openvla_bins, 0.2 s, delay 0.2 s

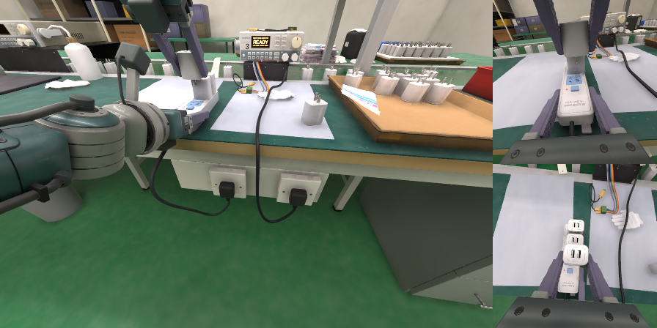R -111 -190 330, 8 28 96, 99 9 -11, 39. L -123 -111 363, 13 -39 91, 99 9 -10, 53. Camera 167, 0 -76 -65

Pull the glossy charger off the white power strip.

135 120 123 120 113 135 85 128 128 128 128 128 128 242
